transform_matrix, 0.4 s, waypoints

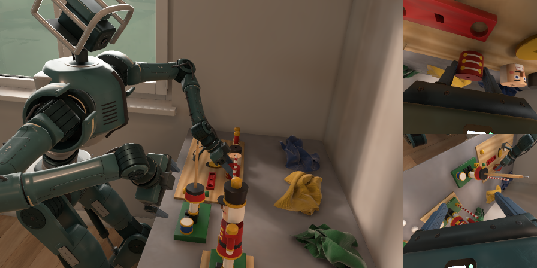R 356 -284 978, 26 63 -73, 10 73 67, 110. L 518 221 772, 64 2 -77, -3 100 0, 56. Base. Camera 500 -1062 1501, -8 91 -41, 99 11 5
right matrix: -0.960 0.097 0.263 0.356 0.247 0.733 0.634 -0.284 -0.131 0.673 -0.728 0.978; gripper: 0.110
left matrix: -0.765 -0.028 0.643 0.518 -0.023 1.000 0.016 0.221 -0.643 -0.002 -0.766 0.772; gripper: 0.056
base: 0.000 0.000 0.000

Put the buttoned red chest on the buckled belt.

right matrix: -0.960 0.097 0.263 0.356 0.247 0.733 0.634 -0.284 -0.131 0.674 -0.727 0.979
left matrix: -0.766 -0.028 0.643 0.517 -0.022 1.000 0.017 0.218 -0.643 -0.001 -0.766 0.785; gripper: 0.046
